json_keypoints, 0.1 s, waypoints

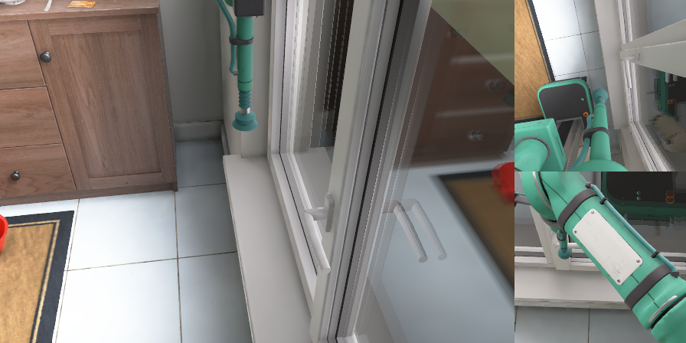R 388 -411 1047, 0 0 -100, 0 -100 0, 40. Camera -153 -339 1423, 76 -12 -64, -15 -99 1
{"arm": {"points": [388.0, -410.9, 1166.9, 388.2, -380.7, 1047.0, 388.1, -440.7, 1046.9]}}

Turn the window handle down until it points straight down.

{"arm": {"points": [384.0, -400.3, 1149.6, 384.5, -386.0, 1026.7, 384.4, -445.5, 1034.5]}}
